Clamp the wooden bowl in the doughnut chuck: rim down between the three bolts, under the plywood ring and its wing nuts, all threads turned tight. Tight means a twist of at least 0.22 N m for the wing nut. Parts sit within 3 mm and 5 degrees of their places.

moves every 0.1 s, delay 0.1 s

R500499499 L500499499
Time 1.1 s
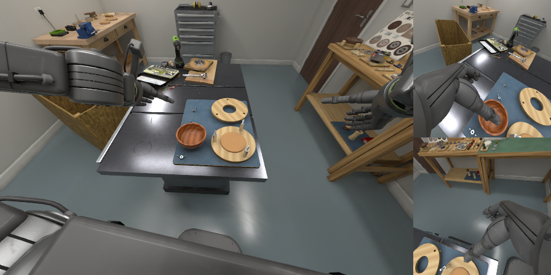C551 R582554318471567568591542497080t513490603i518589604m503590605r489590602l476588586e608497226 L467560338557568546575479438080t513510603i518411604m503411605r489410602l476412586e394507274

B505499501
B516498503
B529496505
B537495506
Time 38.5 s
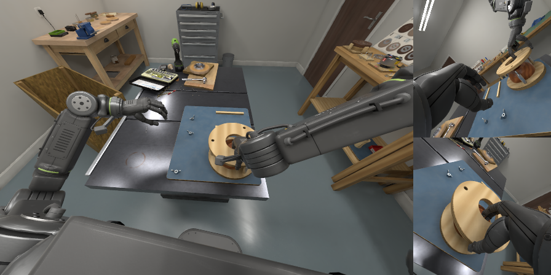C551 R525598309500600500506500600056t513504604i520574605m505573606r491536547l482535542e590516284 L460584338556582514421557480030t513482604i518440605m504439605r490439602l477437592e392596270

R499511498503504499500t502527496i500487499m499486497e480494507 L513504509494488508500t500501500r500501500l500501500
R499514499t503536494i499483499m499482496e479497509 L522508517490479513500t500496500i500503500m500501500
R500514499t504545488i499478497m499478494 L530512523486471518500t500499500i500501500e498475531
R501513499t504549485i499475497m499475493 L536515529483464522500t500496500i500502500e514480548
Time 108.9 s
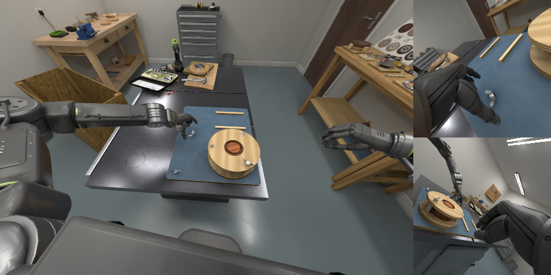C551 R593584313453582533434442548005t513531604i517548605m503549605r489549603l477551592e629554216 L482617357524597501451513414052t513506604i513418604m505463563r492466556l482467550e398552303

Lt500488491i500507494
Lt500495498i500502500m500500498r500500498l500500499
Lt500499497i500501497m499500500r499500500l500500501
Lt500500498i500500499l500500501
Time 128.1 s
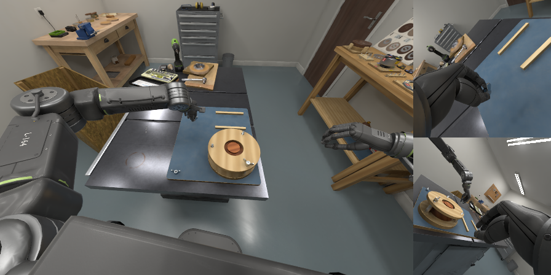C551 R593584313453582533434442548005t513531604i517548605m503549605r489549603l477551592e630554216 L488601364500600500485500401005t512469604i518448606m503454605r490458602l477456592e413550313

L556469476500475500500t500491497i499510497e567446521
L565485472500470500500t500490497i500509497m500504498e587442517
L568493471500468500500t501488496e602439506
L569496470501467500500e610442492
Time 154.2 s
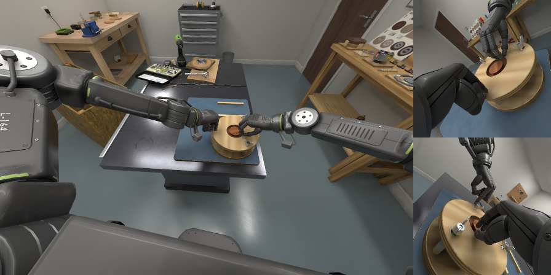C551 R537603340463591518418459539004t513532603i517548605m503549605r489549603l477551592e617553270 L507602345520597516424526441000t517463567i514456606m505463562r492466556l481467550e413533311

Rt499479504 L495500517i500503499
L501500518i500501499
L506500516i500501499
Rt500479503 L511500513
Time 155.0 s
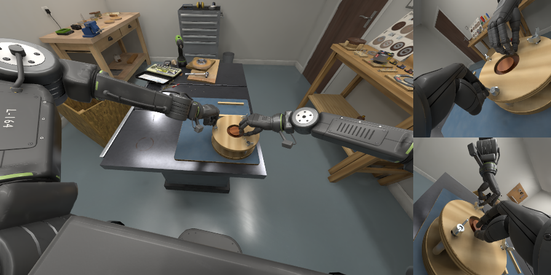C551 R538603341463591518418459539004t513532605i517548605m503549605r489549603l477551592e618553270 L510602352520597516424526441000t517463567i516466601m505463562r492466556l481467550e420532314

L513500490i498493503
L510500486
L505500483i499497501
L500500482i499498501
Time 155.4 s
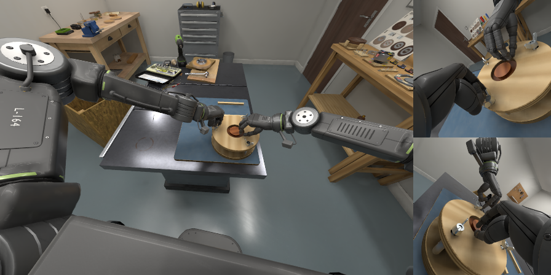C551 R537603340463591518418459539004t513532604i517548605m503549605r489549603l477551592e617553269 L514602349520597516424525441000t517463567i514459605m505463562r492466556l481467550e421533314

L494500484i499498501
L490500487i499498500
L487500491i500503499
L485501495i501506498
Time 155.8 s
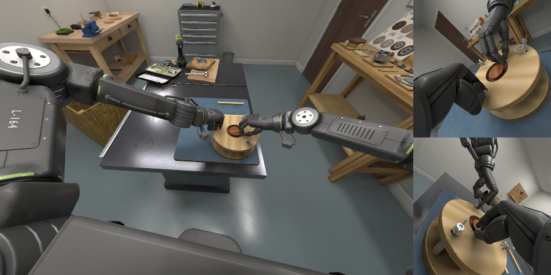C551 R537603340463591518418459539004t513532604i517548605m503549605r489549603l477551592e617553269 L512602344520597516424526441000t517463567i513452607m505463562r492466556l481467550e417534313

L484500501
Rt498478503 L484500506i501510497
L487500508i501507498
Li501506498
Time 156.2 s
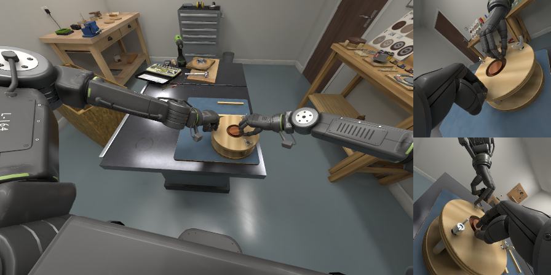C551 R537603340463591518418459539003t513532603i517548605m503549605r489549603l477551592e617553270 L507602345520597516424526441000t517463567i514457605m505463562r492466556l481467550e413534311

Li500501500
Rt499478503 L498500502
Li500500499
Li500501499
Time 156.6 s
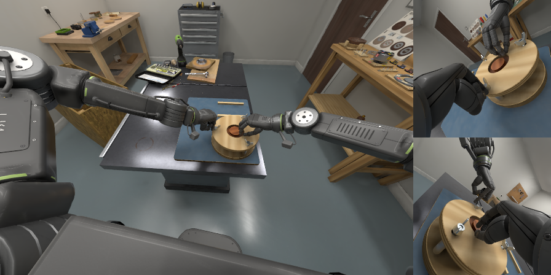C551 R537603340463591518418459539004t513532603i517548605m503549605r489549603l477551592e617553270 L506603346520597516424526441000t517463567i515461604m505463562r492466556l481467550e413534311

L499500502
L499500506i499496501
L498500511i499497501
L500500514i500501500
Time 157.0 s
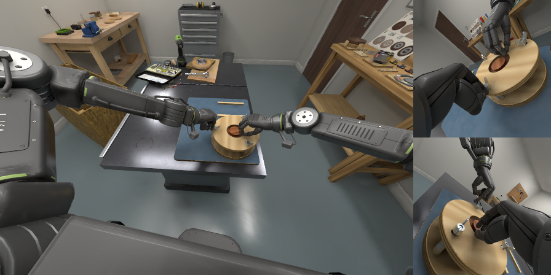C551 R537603340463591518418459539004t513532604i517548605m503549605r489549603l477551592e617553270 L505602347520597516424526441000t517463567i515462603m505463562r492466556l481467550e413533311

L504500515i499498501
Rt500478503 L508500514i500502499e514495506
L512500511e516496507
L515500507e517499508
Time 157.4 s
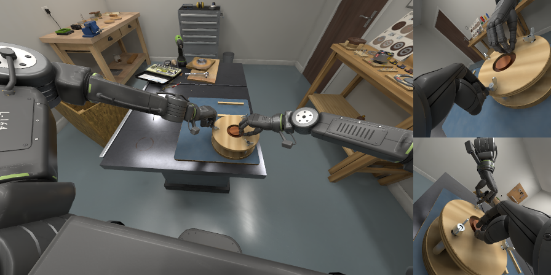C551 R537603341463591518418459539004t513531604i517548605m503549605r489549603l477551592e617553270 L507602351520597516424525441000t517463567i516466601m505463562r492466556l481467550e417532313

L517501502i500499501e514500507
L516501496
L515500492
L512500487
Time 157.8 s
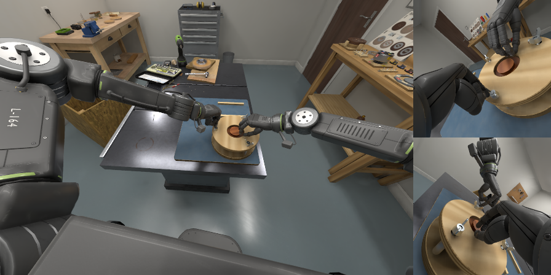C551 R538603340463591518418459539004t513531604i517548605m503549605r489549603l477551592e618553270 L511603352520597516424526441000t517463567i516469600m505463562r492466556l481467550e420532314

L509500484i499496502
Rt499480503 L505501481
L501502481i499496502
Rt499481503 L495502483
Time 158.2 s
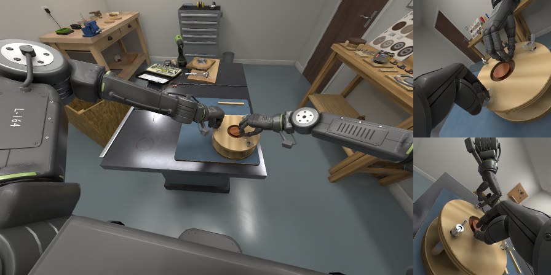C551 R538603340463591518418459539005t513531604i517548605m503549605r489549603l477551592e618553269 L514602348520597516424526441000t517463567i515462603m505463562r492466556l481467550e421533314

Rt499481503 L489501487
L485500492
L483500496
L484500502
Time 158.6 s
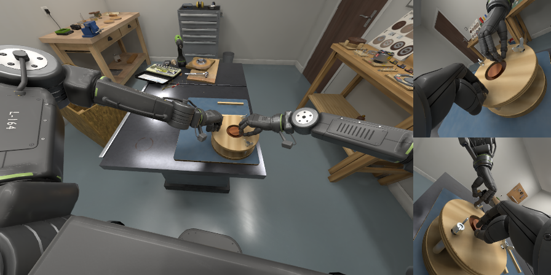C551 R537603340463591518418459539003t513532604i517548605m503549605r489549603l477551592e617553269 L510603344520597516424526441000t517463567i515460604m505463562r492466556l481467550e415534312

L485500507i501505498
L488500512i501505498
L492500515i501505498
L498500516
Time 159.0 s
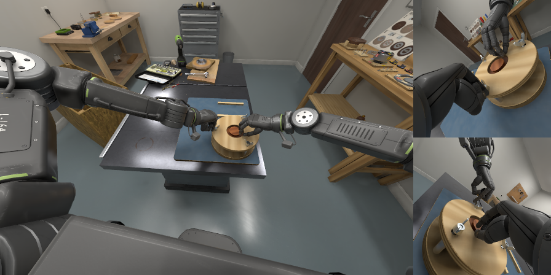C551 R537603340463591518418459539003t513532604i517548605m503549605r489549603l477551592e617553270 L506603346520597516424526441000t517463567i516465602m505463562r492466556l481467550e413534311

L503500516i500501499
L508500514
L511500511
L509501507i499496502
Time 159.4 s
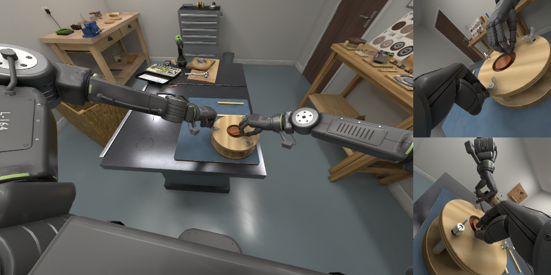C551 R537603340463591518418459539004t513532604i517548605m503549605r489549603l477551592e617553270 L507603351520597516424525441000t517463567i517470599m505463562r492466556l481467550e416533313

Le507498503
Li499495503
Li499495503
Li499495502
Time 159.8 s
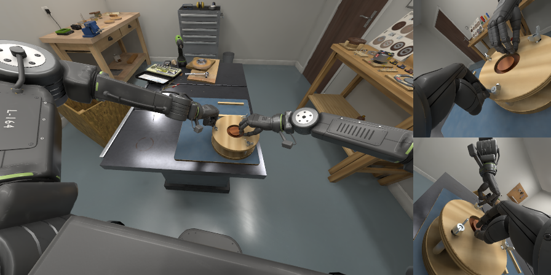C551 R538603340463591518418459539004t513532604i517548605m503549605r489549603l477551592e617553270 L508603353520597516424526441000t517463567i516469600m505463562r492466556l481467550e418532313

hold
L501500500i499495502
Rt499481503 L505500500i498494503
L510500499
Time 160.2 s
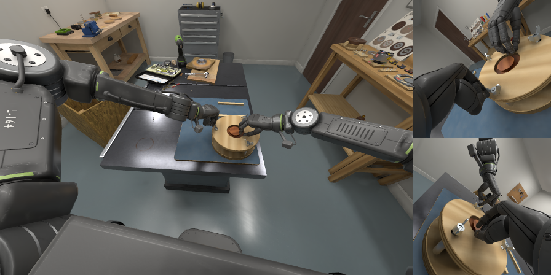C551 R538603340463591518418459539004t513532604i517548605m503549605r489549603l477551592e617553270 L509603353520597516424526441000t517463567i516469600m505463562r492466556l481467550e418532313

L514501497
L515501493
L513501489
Rt499482503 L510500485
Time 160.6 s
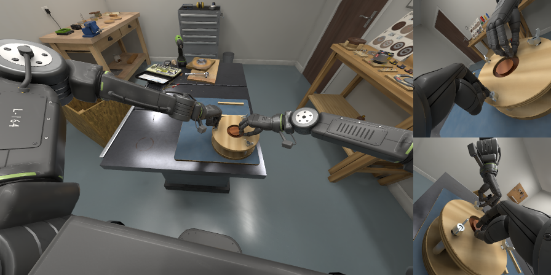C551 R538603340463591518418459539004t513532604i517548605m503549605r489549603l477551592e618553269 L512603352520597516424526441000t517463567i516467601m505463562r492466556l481467550e421533315

L505500483
L500500482i499500500
L494500484
L490500486i500502499
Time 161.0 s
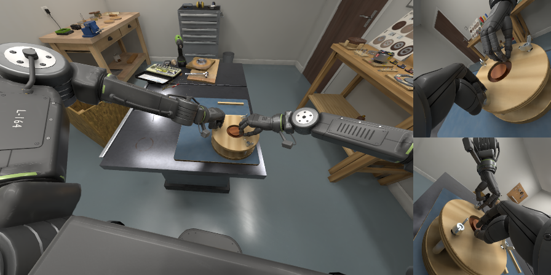C551 R537603340463591518418459539003t513532604i517548605m503549605r489549603l477551592e617553269 L513603347520597516424526441000t517463567i514459604m505463562r492466556l481467550e419534314

L487500490
L485501494
L487500498i502510496
Li502511495
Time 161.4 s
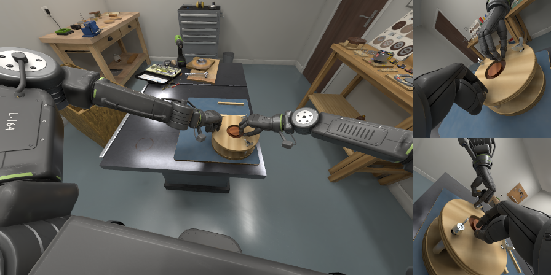C551 R537603340463591518418459539003t513532604i517548605m503549605r489549603l477551592e617553269 L509603344520597516424526441000t517463567i514457605m505463562r492466556l481467550e415535312

R500500499 L497489502i502511495e501487497
R501490500500501499500 L503475504500501500500i501505498e507475496
R511487505500506499500 L520470514500503500500i500502500e523466501
R525488512500514500500 L541475525500506500500i499494503e548468510
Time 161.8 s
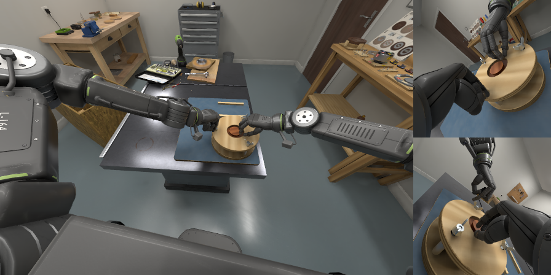C551 R538602340464591518418460540011t513524606i517548605m503549605r489549603l477551592e618551268 L509599344520597515423526441000t517463567i516468600m505463562r492466556l481467550e416529311

R534493515500519500500t499498501 L561487532500508500500i498493504e570476517
R535497517500520500500t500511499 L571498533501509500500i499493503
R527503513500515500500t501514498 L568504527501508500500
R516508507501509500500t501511498 L556506520501506500500
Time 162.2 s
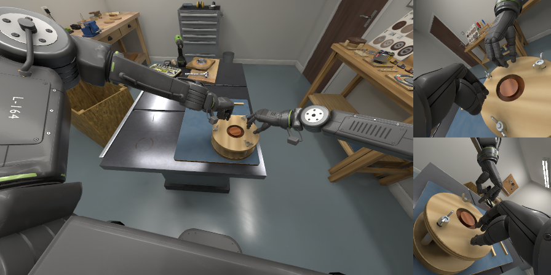C551 R547600346468591524427460555014t512522607i517548605m503549605r489549603l477551592e619547265 L527595355521597513418525448000t517463567i515461604m505463562r492466556l481467550e440522316

R506512502t501506498 L537504512
R501513499 L519502506
R499510499500501500500
L501500500
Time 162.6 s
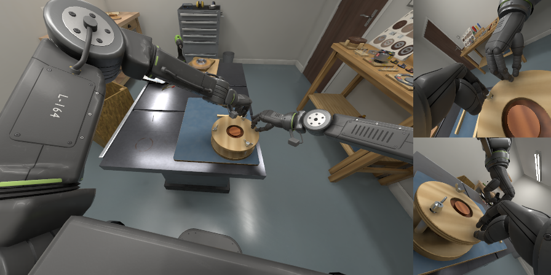C551 R550604347469591527430459559003t513532604i517548605m503549605r489549603l477551592e619549264 L539597359521597513416525451000t517463567i515461604m505463562r492466556l481467550e452521316

hold
Rt500495502 L499500500500500499500
Rt499493503
Rt499492503
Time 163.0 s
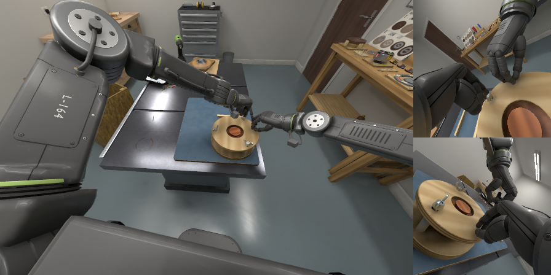C551 R551604347469591527431459559000t513535603i517548605m503549605r489549603l477551592e620549265 L540597359522597513416525451000t517463567i515461604m505463562r492466556l481467550e452522317

Rt499491503
Rt499490503
Rt499489503
R499504499t499488503 L498501500
Rt499487503
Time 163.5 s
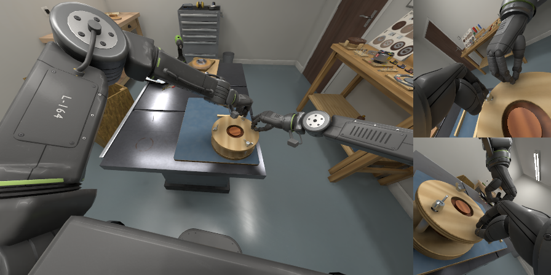C551 R551604347469591527431459559001t513535604i517548605m503549605r489549603l477551592e620549265 L540597359522597513416526451000t517463567i515461604m505463562r492466556l481467550e452522317

Rt498486503
Rt498485503
Rt498484503
Rt498483503
hold
Rt498482503 L500502499
Rt498481503 L502507499
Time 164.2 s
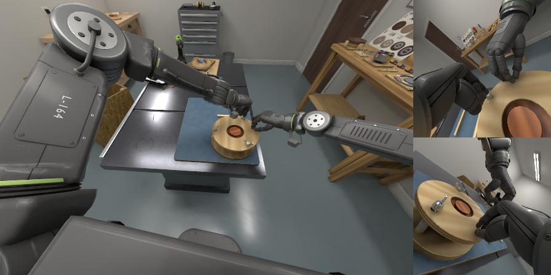C551 R551604347469591527431459559001t513534604i517548605m503549605r489549603l477551592e620549265 L540597359522597513416526451000t517463567i515461604m505463562r492466556l481467550e452523317

L503512500
Rt498480502 L505515500
Rt498480502 L503514500
Rt498479503 L497510500
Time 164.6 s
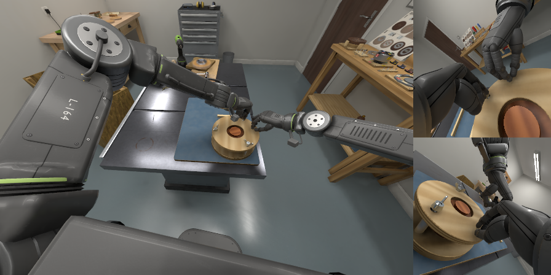C551 R551604347469591527431459559003t513533603i517548605m503549605r489549603l477551592e620549265 L541601359522597513416526451000t517463567i515461604m505463562r492466556l481467550e452527319

Rt497479503 L490505501
L487501504
Rt497478503 L487500508
L491500512
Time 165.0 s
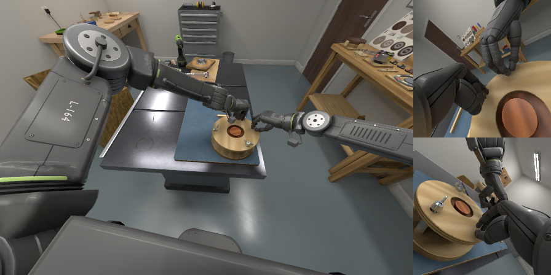C551 R551604347469591527431459559004t513532603i517548605m503549605r489549603l477551592e620549265 L538603361522597513417526451000t517463567i515461604m505463562r492466556l481467550e449529319

L495500515
Rt498479503 L499500516
L503500516i499498501
L509500513
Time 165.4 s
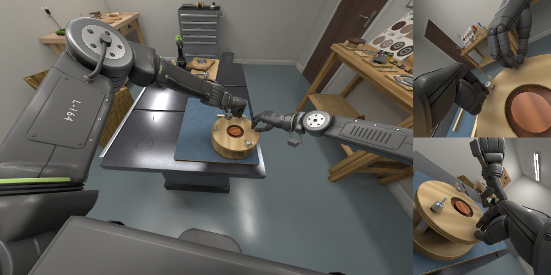C551 R551604347469591527431459559005t512530604i517548605m503549605r489549603l477551592e620549265 L537603366522597513416526451000t517463567i515462604m505463562r492466556l481467550e454526318

Rt498480503 L513499510
L516499505i499496501
Rt498481503 L516500500
Rt499481503 L516500495i498494502
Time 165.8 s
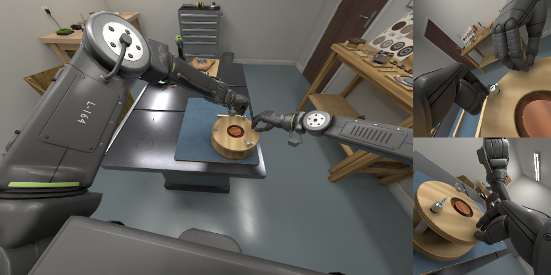C551 R551603347469591527431459559006t512530604i517548605m503549605r489549603l477551592e620549265 L542603368522597513416526451000t517463567i515463603m505463562r492466556l481467550e462525317

Rt499482503 L514500490i498494502
L510501486i498494502
L505501483
L500501483i499496501
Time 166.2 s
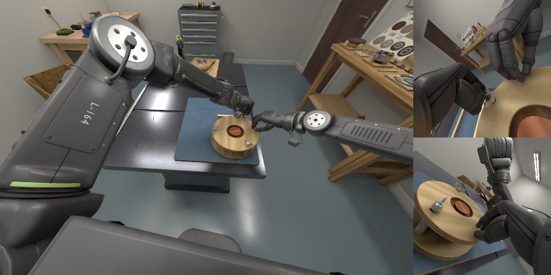C551 R551603347469591527431459559005t513531604i517548605m503549605r489549603l477551592e620549265 L545603365522597513416526451000t517463567i514456606m505463562r492466556l481467550e461526318

Rt498482503 L495500484i499499500e477512506
L490500487i500501500e475511505
Rt498482502 L486500490i500504499e475510504
L484500495e479505502
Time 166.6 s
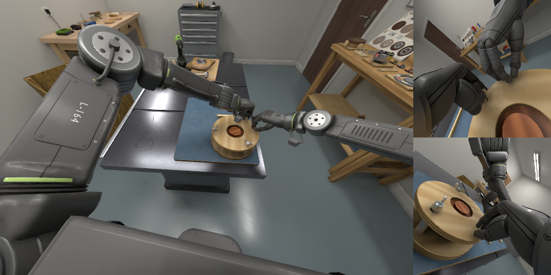C551 R551603347469591527431459559004t513532605i517548605m503549605r489549603l477551592e620549265 L543602360522597513417526451000t517463567i513451607m505463562r492466556l481467550e453530320

L483500500i501506498e484502501
L483500505i501507498
L485500510i501507498
L488501514i501507498
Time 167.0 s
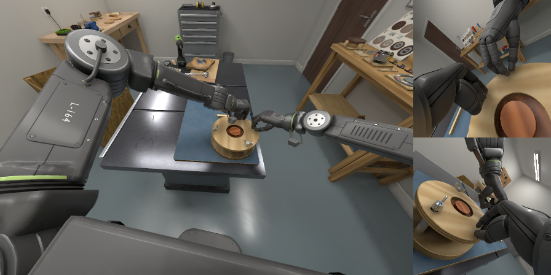C551 R551603347469591527431459559004t513532604i517548605m503549605r489549603l477551592e620549265 L538603361522597513416526452000t517463567i514455606m505463562r492466556l481467550e448530320

Rt498481502 L492501517i501507498
Rt498481502 L498501518i501506498
L503500517i500504498
L509499514i500500499
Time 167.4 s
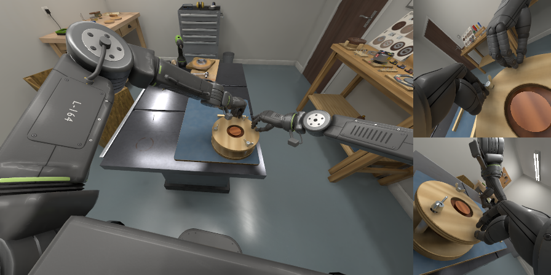C551 R551603347469591527431459559005t512530604i517548605m503549605r489549603l477551592e620549265 L537603365522597513416526451000t517463567i515465603m505463562r492466556l481467550e451528319

L513499510i499498501
L515499504i498494503
Rt499483503 L517500499i498493503
R499506499 L516500494i499496501
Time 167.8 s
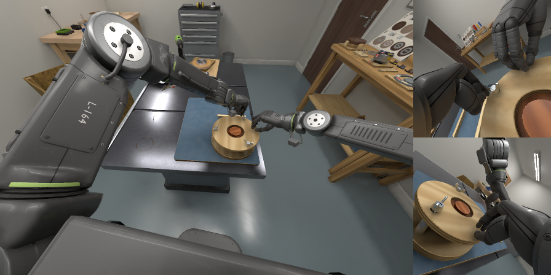C551 R551603347469591527431459559005t512530604i517548605m503549605r489549603l477551592e620549265 L542603368522597513416526451000t517463567i515464603m505463562r492466556l481467550e462525317

L514500490
Rt499484503 L510501485i499497500
L505501483i499496501e480517508
L500500482i499497500e475519509
